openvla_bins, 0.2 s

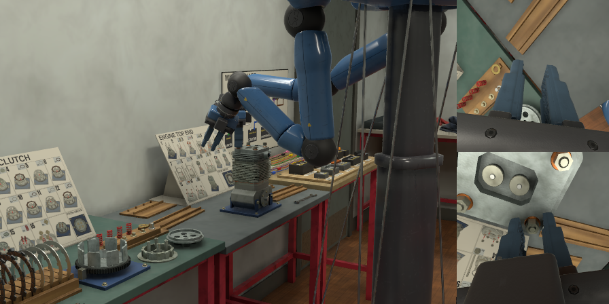R 36 -31 2112, -1 99 16, 1 16 -99, 23. L -61 -25 1857, -43 79 44, 90 40 16, 22. Base. Camera 1349, 0 -99 -17

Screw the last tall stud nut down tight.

128 128 128 128 128 128 57 128 128 128 128 128 128 60 128 128 128
